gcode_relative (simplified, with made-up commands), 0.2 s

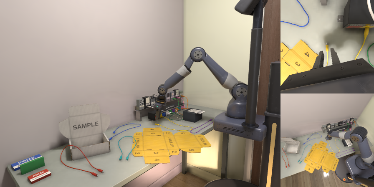R 539 277 62, 19 6 -98, 29 -96 -1, 25. Base. Camera -391 1384 549, 69 -69 -20, -71 -70 -4

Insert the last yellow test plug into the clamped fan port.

G91 G1 X2.6 Y1.6 Z-15.8 A-0.1 B0.1 C-6.5 S24.9
